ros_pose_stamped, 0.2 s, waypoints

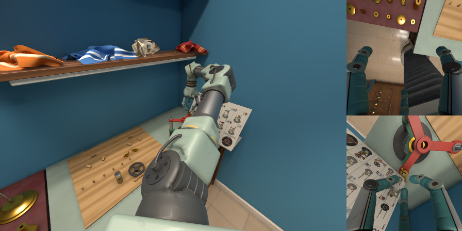R -3 -808 250, 0 0 -100, 91 -41 0, 29, tips 0 -22 147, 19 11 147, -19 11 147. L 452 -29 325, 0 0 -100, 0 -100 0, 142, tips 0 82 147, 71 -41 147, -71 -41 147. Base. Head -84 32. Camera 33 -93 635, 9 -84 -53, -99 -10 0
right_pose: {position: {x: -0.0025, y: -0.8082, z: 0.2504}, orientation: {x: -0.839, y: -0.544, z: 0.001, w: 0.000}}
right_gripper: {position: 0.0286}
right_thumb: {thumb_x: 0.0000, thumb_y: -0.0225, thumb_z: 0.1466}
right_index: {index_x: 0.0191, index_y: 0.0113, index_z: 0.1466}
right_middle: {middle_x: -0.0194, middle_y: 0.0109, middle_z: 0.1467}
left_pose: {position: {x: 0.4515, y: -0.0288, z: 0.3251}, orientation: {x: -1.000, y: -0.001, z: 0.001, w: 0.001}}
left_gripper: {position: 0.1421}
left_thumb: {thumb_x: 0.0000, thumb_y: 0.0820, thumb_z: 0.1466}
left_index: {index_x: 0.0711, index_y: -0.0410, index_z: 0.1465}
left_middle: {middle_x: -0.0711, middle_y: -0.0410, middle_z: 0.1465}
base: {forward: 0.0000, left: 0.0000, turn_left: 0.000}
head: {pan: -1.466, tilt: 0.560}

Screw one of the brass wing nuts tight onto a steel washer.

right_pose: {position: {x: 0.0036, y: -0.8056, z: 0.2507}, orientation: {x: -0.630, y: -0.777, z: 0.001, w: 0.000}}
right_gripper: {position: 0.0288}
right_thumb: {thumb_x: 0.0000, thumb_y: -0.0227, thumb_z: 0.1466}
right_index: {index_x: 0.0194, index_y: 0.0113, index_z: 0.1467}
right_middle: {middle_x: -0.0193, middle_y: 0.0107, middle_z: 0.1467}
left_pose: {position: {x: 0.4514, y: -0.0289, z: 0.3251}, orientation: {x: -1.000, y: -0.001, z: 0.001, w: 0.001}}
base: {forward: 0.0001, left: 0.0000, turn_left: 0.000}
